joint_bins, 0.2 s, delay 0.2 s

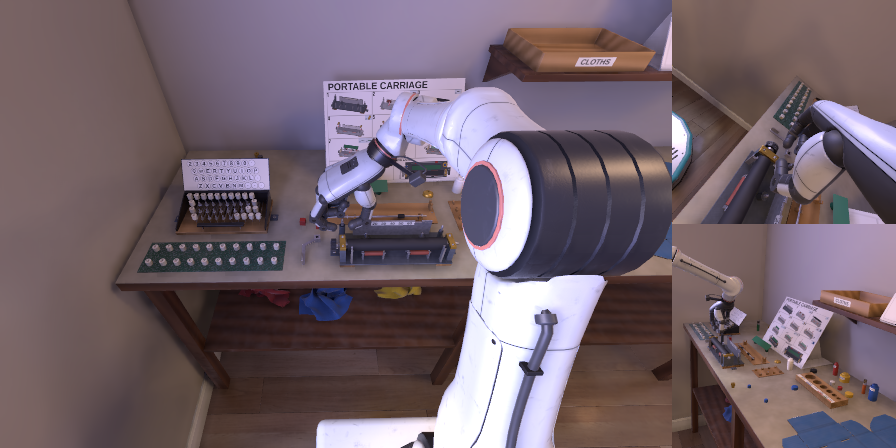R joints 0 15 99 12 88 -134, 546 128 87, -1 -1 -100, -8 100 0, 10, tips 24 44 155, 25 89 157, 9 61 104, -14 57 91, -30 57 83. Torso joints 409. Base. Camera 23 155 628, 71 -2 -71, -2 -100 0

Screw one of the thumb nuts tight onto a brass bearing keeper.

148 117 143 135 117 138 25 128 128 128 128 128 128 128 128 129 128 128 128 128 128 128 128 128 128 128
